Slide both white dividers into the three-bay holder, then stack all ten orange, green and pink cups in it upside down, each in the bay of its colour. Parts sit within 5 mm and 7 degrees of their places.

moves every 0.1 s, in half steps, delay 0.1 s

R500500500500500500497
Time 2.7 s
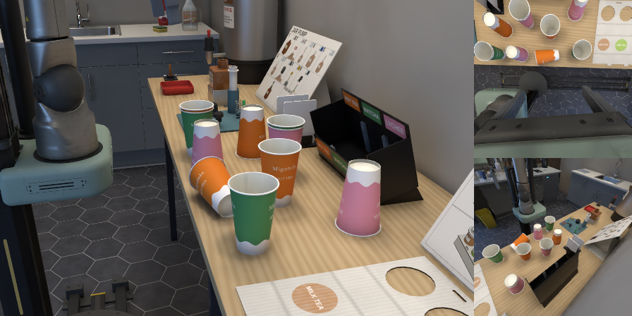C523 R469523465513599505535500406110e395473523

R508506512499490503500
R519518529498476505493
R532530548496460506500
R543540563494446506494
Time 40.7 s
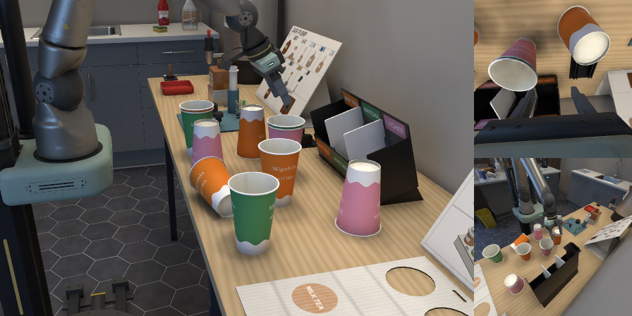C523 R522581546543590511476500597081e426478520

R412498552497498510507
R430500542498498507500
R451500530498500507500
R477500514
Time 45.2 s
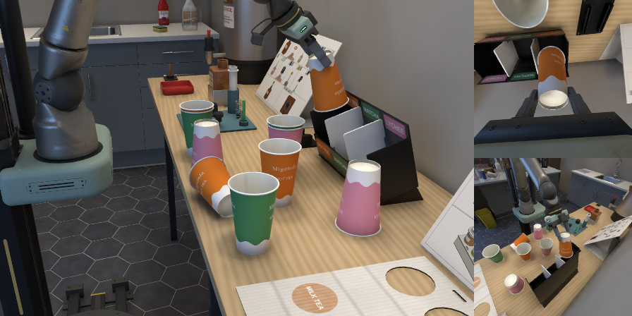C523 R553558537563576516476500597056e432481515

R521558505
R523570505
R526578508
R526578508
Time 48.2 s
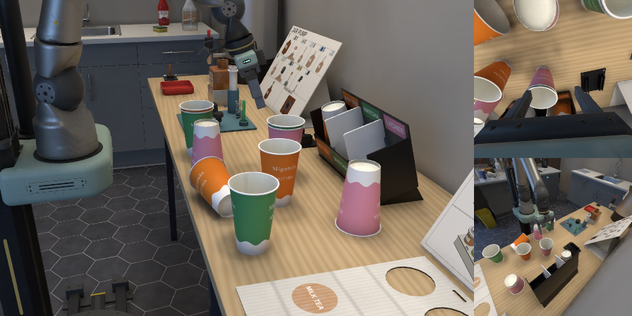C523 R508580528527596502493500600082e414475522

R400506482500510530500
R405504483501510527500
R423504485499508522500
R448504491499504515500
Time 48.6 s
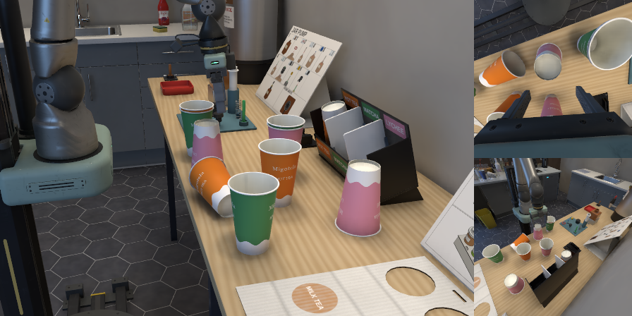C523 R485581524506600500501500600087e405474524

R473502495501502508500
hold
hold
hold
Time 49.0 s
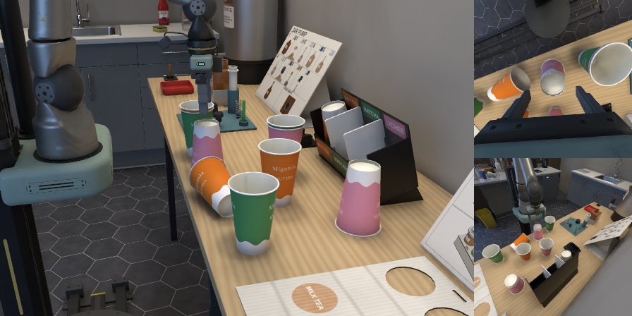C523 R481581523502600500502499600087e404473525

hold
R500518500
R500536500499500503497
R501546502
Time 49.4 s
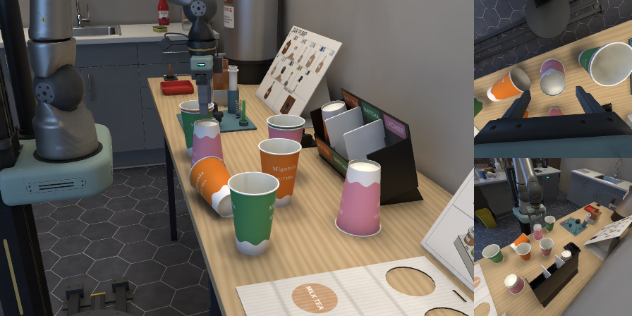C523 R481585523501600500502500600084e407474524

R501550502
R500544500
R502534499
R500520500
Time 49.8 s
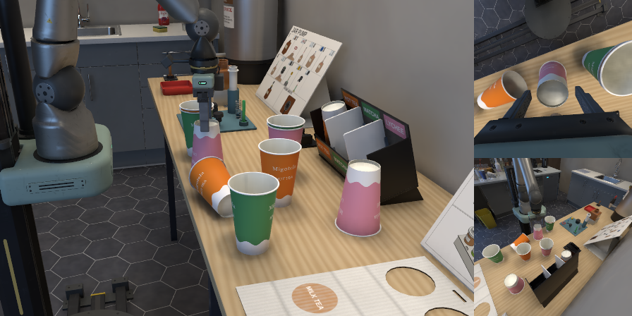C523 R481594523501600500502500600084e414475522

R500508500
hold
hold
R500500500500500500471
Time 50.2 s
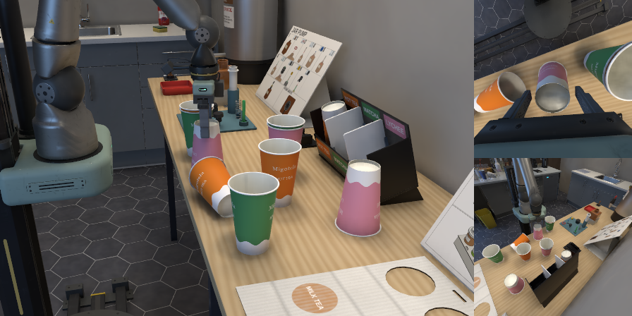C523 R482596523501600500502500600084e415475522

hold
hold
hold
hold
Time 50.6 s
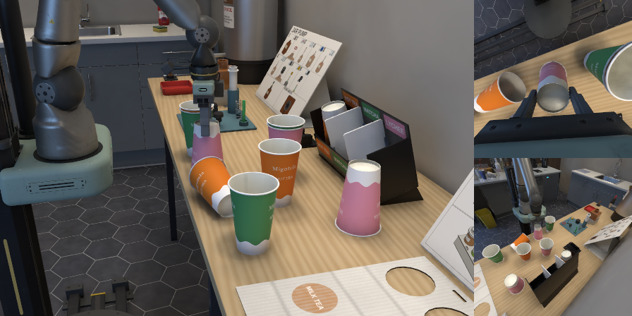C523 R481596523501600500502500600058e415475522

hold
hold
hold
R504478499499500498500
R511454494
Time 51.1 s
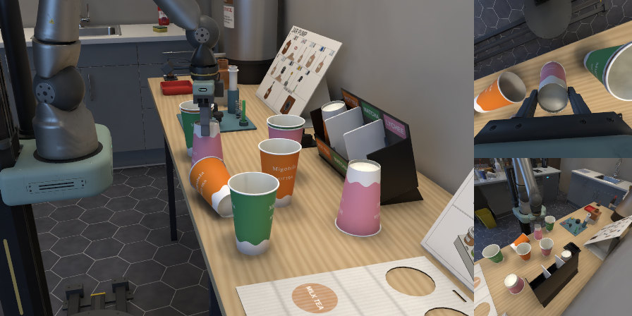C523 R482594523502600500502500600056e413475522

R527434486501498496500
R543424478501494496500
R549418476501494496500
R551416476500496494500
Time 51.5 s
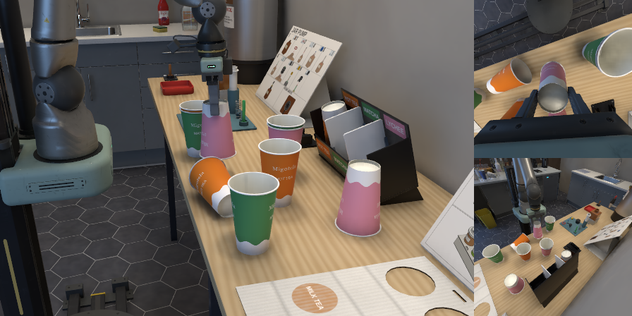C523 R492575518506600500498500600056e409474523

R551414476500496494500
R553418475500494494500
R560426471500494494500
R568438465499494492500
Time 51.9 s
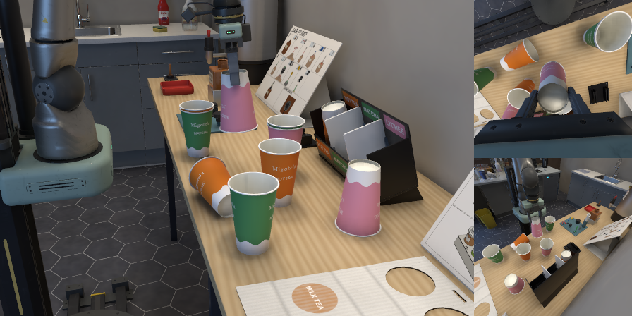C523 R504557512511599500494500600056e410474522

R582460461501494491500
R589478458500492489500
R593492457500490489500e565520462
R593496457502490489500
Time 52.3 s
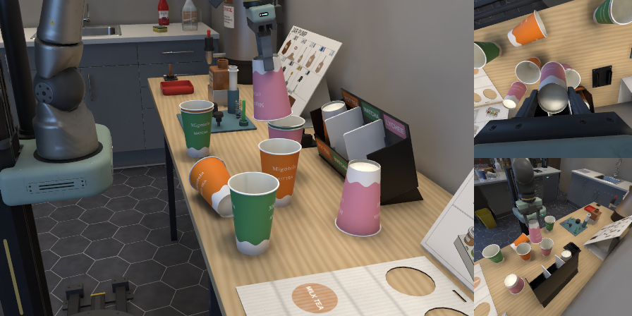C523 R524552503518598502487500599056e423478515

R594502454502492487500
R595508456502492487500
R593510457502492487500
R593514457500492489500
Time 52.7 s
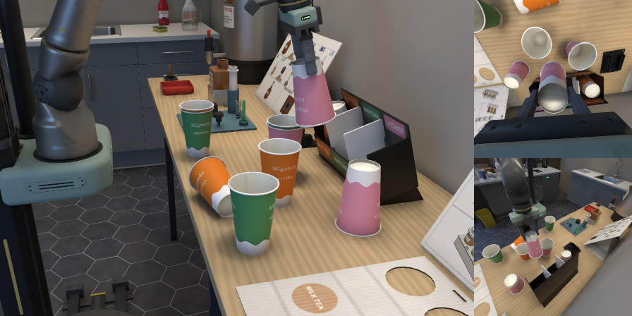C523 R545554493526596505481500598056e439486507

R592514459500492489500
R589514464502492489500
R572512481
R551508499501498496500
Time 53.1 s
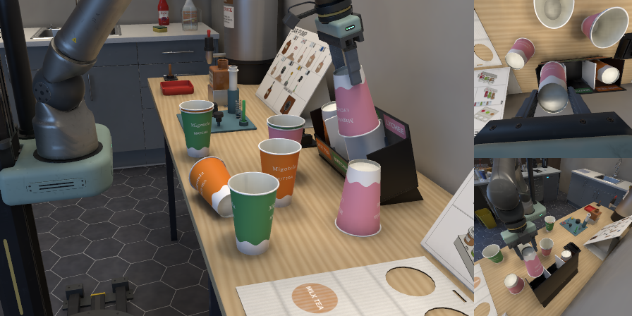C523 R562557487531595508477500597056e454498501

R525504506
hold
R500500500
hold
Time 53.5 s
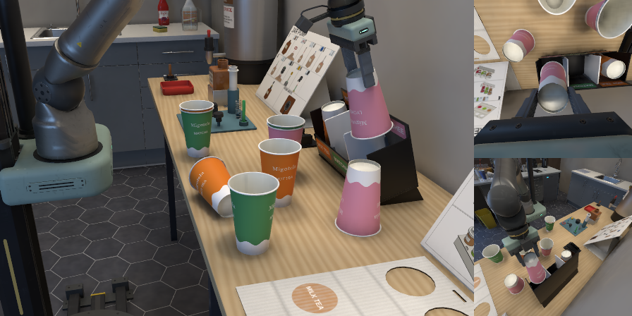C523 R564557487532594508476500597056e457500501

R503502501
R509516501
R516536503
R520558503498500501500
R524570507
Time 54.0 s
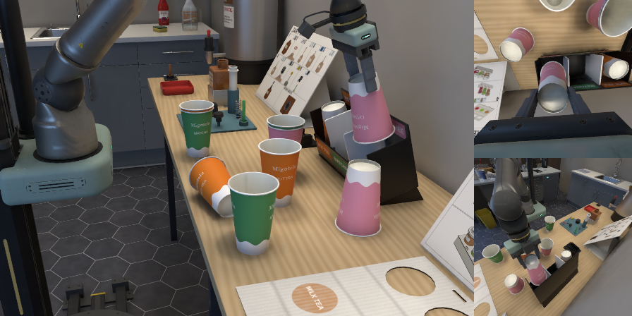C523 R567562488532595508476500597056e460503501

R526578508
R525578506
R525574504
R524568507
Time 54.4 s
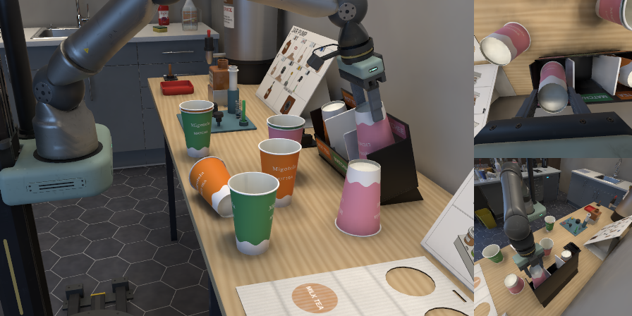C523 R573582489531595507476501597056e467511500

R517550505
R510530503
R504516501
R503506501500500500515
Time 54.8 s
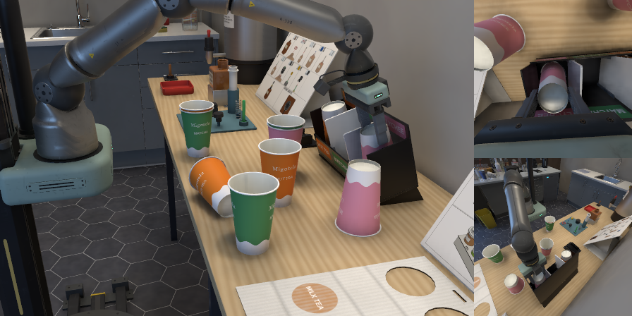C523 R575589490531595507476501597056e470515500

R500500500
hold
hold
hold
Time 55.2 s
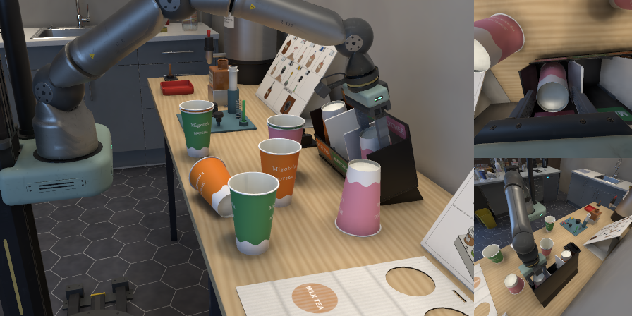C523 R576590490531595507476501597071e470515500

hold
R493478498
R483454495
R465438491504506501500
R447438487511514500506
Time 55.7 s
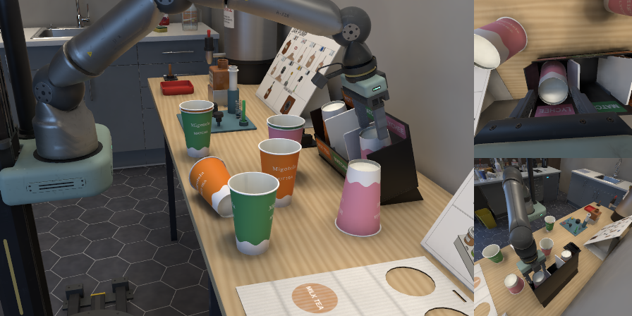C523 R570580489532594508480498598071e465509500

R426462482520526502500
R409492477529538503505
R402508475532542506500
R400508474533542510504
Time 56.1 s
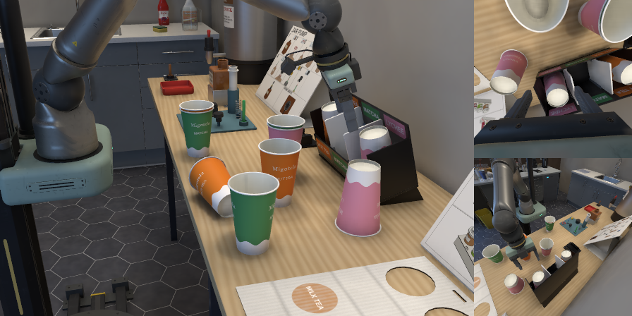C523 R552577484533593517504480598081e450496496

R400510476534540511500
R400512476533540516504
R400516476532540518500
R402522475531538521500
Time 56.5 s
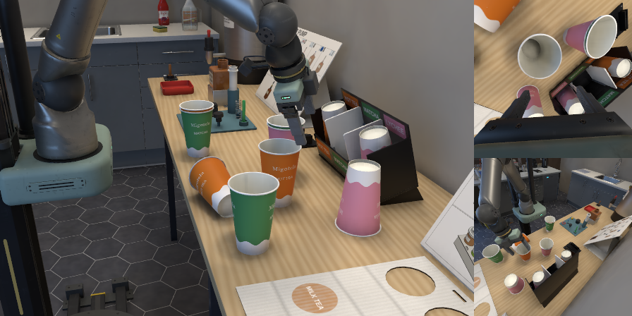C523 R530580479531590530537460584089e437489493

R402526475532538525500
R402530475531536527504
R405536476527534529500e477500478
R407544478524534532500e485506476
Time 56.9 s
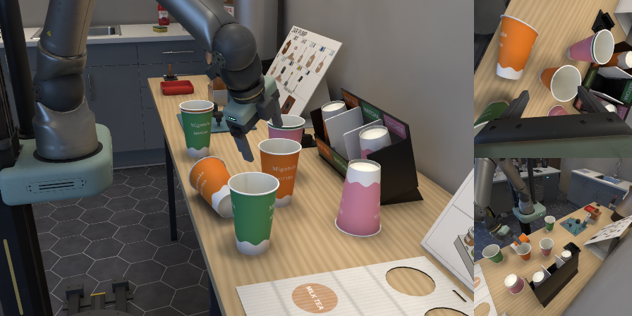C523 R508587473524587542567454558093e430487490

R414554477521530531500
R426558482518526528500
R442550486512520523500
R461536491508512516500
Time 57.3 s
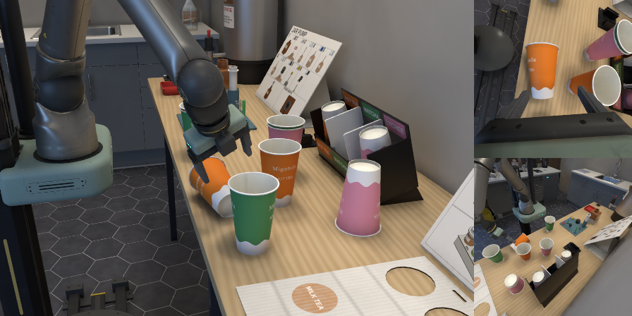C523 R492598469515585550585463536093e430490484

R481520494
hold
R500500500499500503500
hold
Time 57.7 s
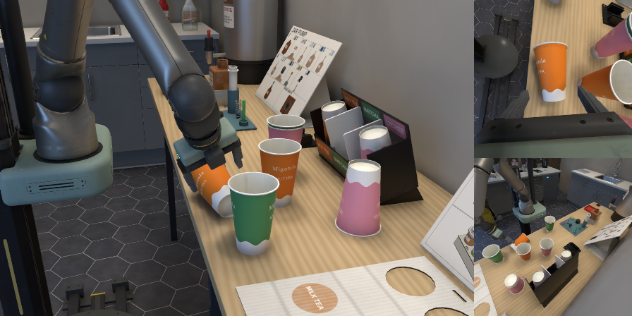C523 R489601468513585551588466534093e431491483

R500500500500500500500
hold
R501504502500500500497
R505520509500500500497
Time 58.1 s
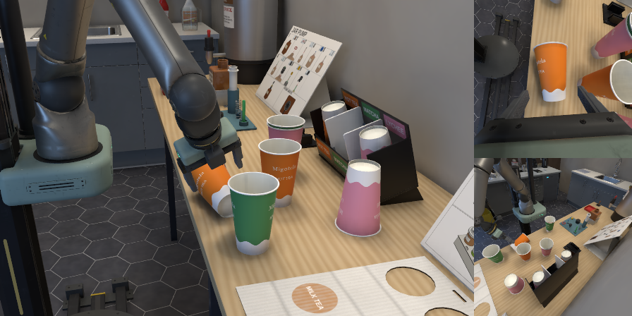C523 R489602469513585551588466534090e431491483

R510538518
R512550523
R513556525500500500496
R510550522
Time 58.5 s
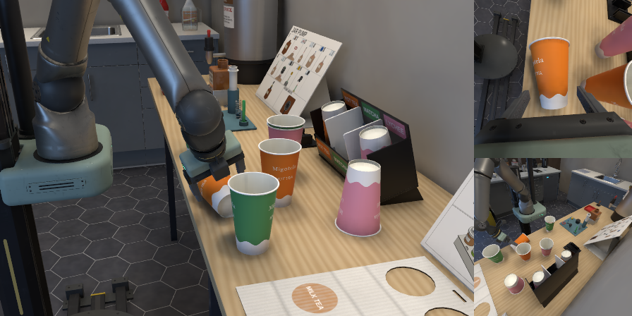C523 R492613474513585551588466534086e436495480

R509540518
R506522511
R501508504
R500500500
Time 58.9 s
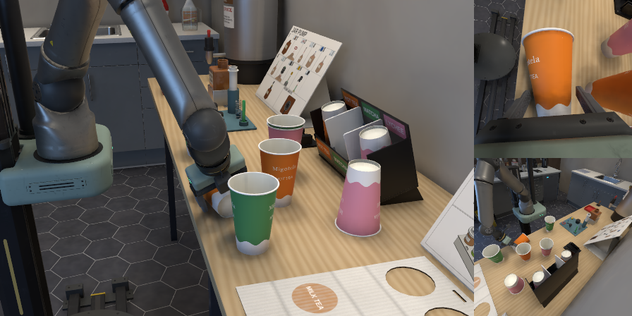C523 R493617476513585551588466534086e438497479

hold
R502500499500500500473
R500500500
hold
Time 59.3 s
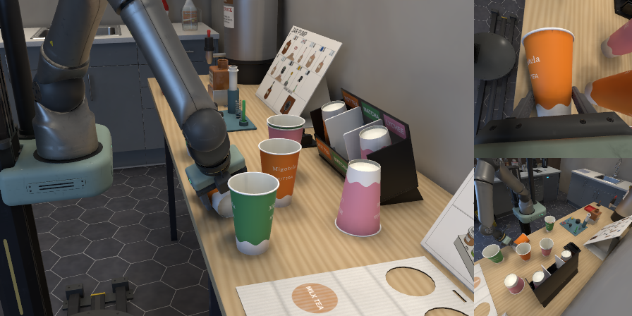C523 R493617476513585551588466534066e439497479

hold
hold
hold
hold
